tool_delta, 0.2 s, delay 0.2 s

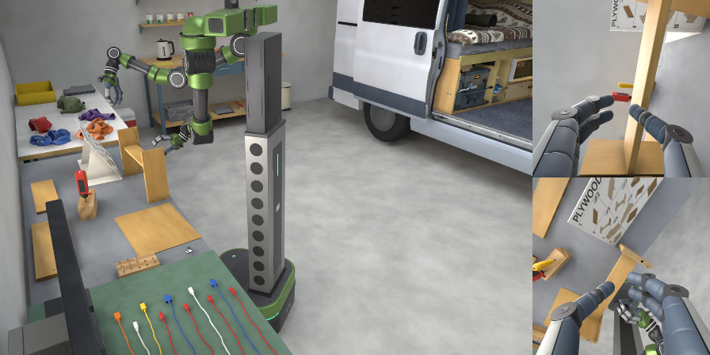R -798 601 2187, 2 100 5, 33 -5 94, 17, tips 0 -18 145, 12 17 147, -12 17 146. L -593 826 2110, -87 8 -49, 5 100 8, 19, tips 0 18 145, 12 -18 146, -12 -18 146. Base. Camera 1045, 0 43 90, 100 1 0

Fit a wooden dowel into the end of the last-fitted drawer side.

R500499500500500500501t500499501i500500500m500500500 L424403512501483482481t500485493i500512496m500512496 B500500500
